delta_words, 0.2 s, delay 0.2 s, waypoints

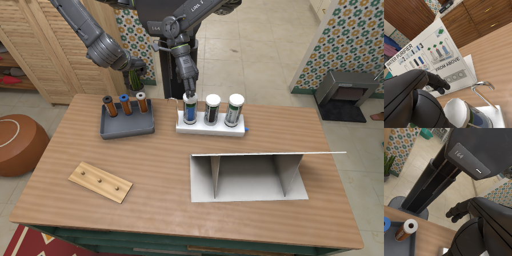R -194 526 605, 0 100 0, 43 0 90, 73, tips 12 -4 104, 20 82 106, 5 82 105, -8 33 55, -18 33 50. L -18 555 594, 0 100 -1, -45 1 89, 74, tips 13 4 105, 20 -82 106, 6 -83 105, -8 -33 56, -18 -33 50. Base. Camera 775, 1 80 59, 100 -2 0

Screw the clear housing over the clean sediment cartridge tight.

R left 1 tipaway 0 close 1t500500500i500500499m500500500r500500500l500500500 L left 1 tipaway 0 open 1t501500500i499499500m500500500r500500500l500500500 B501552499
